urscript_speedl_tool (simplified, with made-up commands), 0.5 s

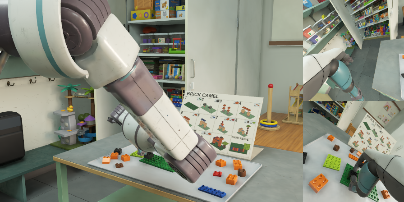R -18 481 1328, 14 99 5, 71 -13 70, 7, tips 24 38 133, 26 76 136, 8 56 79. L -436 57 1385, 0 100 0, 14 0 -99, 119, tips 22 14 152, 30 -130 154, 6 -130 154. Camera 522, 0 18 98, 100 1 0

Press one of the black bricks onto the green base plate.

right: speedl(in_tool([0.002, -0.001, 0.015, -0.01, -0.02, -0.02]), a=5)
right: rq_move(255)
right: set_thumb([0.000, 0.000, 0.000])
right: set_index([0.000, 0.000, 0.000])
right: set_middle([0.000, -0.002, 0.002])
left: speedl(in_tool([0.000, 0.000, 0.000, 0.00, 0.00, 0.00]), a=5)
left: rq_move(0)
left: set_thumb([0.000, 0.000, 0.000])
left: set_index([0.000, 0.000, 0.000])
left: set_middle([0.000, 0.000, 0.000])
